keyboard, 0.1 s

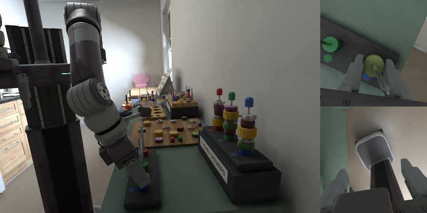R -424 86 451, 0 100 0, -94 0 -34, 94. L -59 258 373, 38 91 15, 34 1 -94, 37. Base. Camera 317, -1 23 97, 100 4 0

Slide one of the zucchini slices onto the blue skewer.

L> z12
